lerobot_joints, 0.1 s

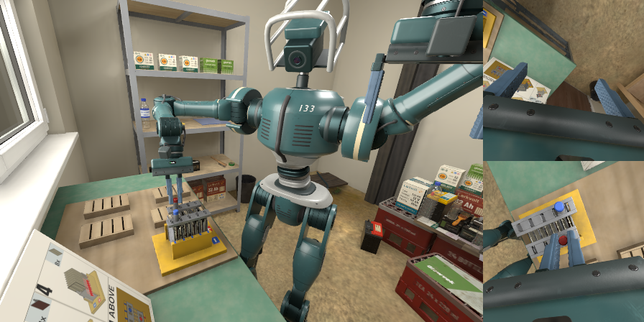R joints 88 62 -93 122 -95 64 4, 424 -177 1012, 22 32 -92, 84 -55 1, 13. L joints -12 134 37 96 136 -101 30, 372 309 1306, 0 0 -100, 0 100 0, 110. Torso joints 452. Base. Camera 755 288 1350, -76 -54 -36, -59 80 5
{"right_j1.pos": 88.3, "right_j2.pos": 62.1, "right_j3.pos": -92.7, "right_j4.pos": 122.2, "right_j5.pos": -94.7, "right_j6.pos": 64.1, "right_j7.pos": 3.9, "right_grip.pos": 12, "left_j1.pos": -11.7, "left_j2.pos": 134.4, "left_j3.pos": 36.7, "left_j4.pos": 95.8, "left_j5.pos": 136.0, "left_j6.pos": -100.6, "left_j7.pos": 29.9, "left_grip.pos": 100, "t1.pos": 452.3, "forward.pos": 0.0, "left.pos": 0.0, "turn_left.pos": 0.0}

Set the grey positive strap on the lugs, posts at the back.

{"right_j1.pos": 87.4, "right_j2.pos": 62.1, "right_j3.pos": -93.0, "right_j4.pos": 122.1, "right_j5.pos": -95.7, "right_j6.pos": 63.3, "right_j7.pos": 3.9, "right_grip.pos": 0, "left_j1.pos": -11.7, "left_j2.pos": 134.3, "left_j3.pos": 36.7, "left_j4.pos": 95.9, "left_j5.pos": 136.0, "left_j6.pos": -100.6, "left_j7.pos": 29.9, "left_grip.pos": 100, "t1.pos": 452.4, "forward.pos": -0.2, "left.pos": -0.1, "turn_left.pos": 0.0}
